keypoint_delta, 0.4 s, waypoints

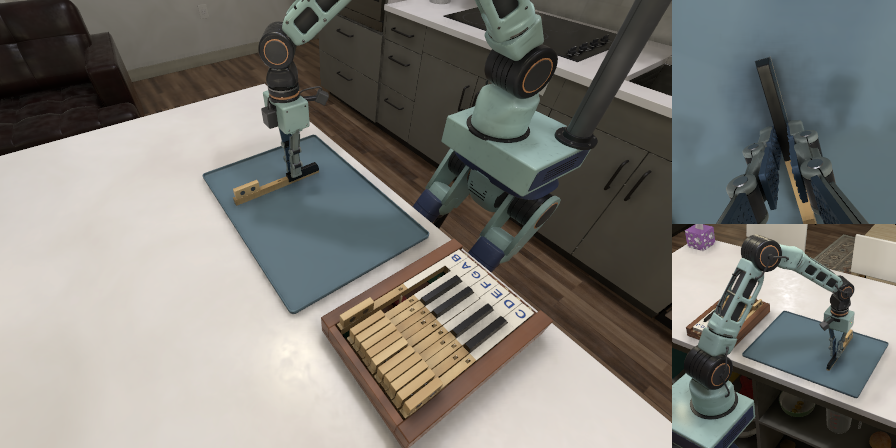R -107 516 692, 1 100 0, 56 0 -83, 10. Base. Camera 562, 0 72 69, 100 1 0

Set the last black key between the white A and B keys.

R505453492505500493495500509 B500500500
